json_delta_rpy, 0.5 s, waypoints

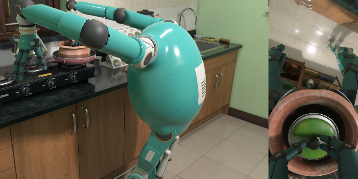R 624 -190 239, -1 0 -100, -94 34 1, 30, tips 0 -24 145, 12 23 146, -12 23 147. L 353 509 298, 0 0 -100, 0 -100 0, 126, tips 0 75 145, 12 -74 147, -12 -74 147. Base. Camera -427 1383 661, 35 -87 -36, -92 -38 3

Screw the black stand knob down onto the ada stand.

{"right": {"position": {"x": 1.0, "y": 0.1, "z": 0.6}, "rotation": {"roll": 0.1, "pitch": -0.1, "yaw": 34.2}, "thumb": {"thumb_x": 0.0, "thumb_y": -0.1, "thumb_z": 0.0}, "index": {"index_x": 0.0, "index_y": -0.4, "index_z": -0.1}, "middle": {"middle_x": 0.0, "middle_y": 0.1, "middle_z": -0.1}}, "left": {"position": {"x": 0.2, "y": -0.2, "z": 0.2}, "rotation": {"roll": -0.1, "pitch": -0.1, "yaw": 0.0}}, "base": {"forward": 0.1, "left": -0.1, "turn_left": 0.0}}
